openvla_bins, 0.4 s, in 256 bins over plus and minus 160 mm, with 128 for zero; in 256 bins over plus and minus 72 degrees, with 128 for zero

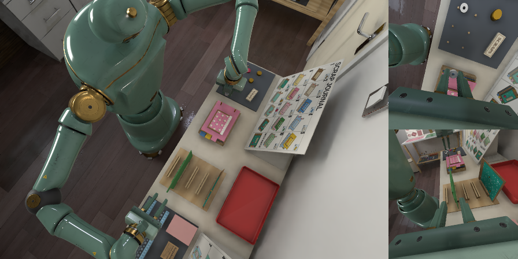R -123 253 747, 45 -55 71, 86 46 -19, 30. L 148 -164 925, 0 30 95, 92 38 -12, 19. Base. Camera 920, 0 -31 -95

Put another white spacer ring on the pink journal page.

128 128 128 128 128 128 70 114 147 121 128 131 138 28 128 128 128
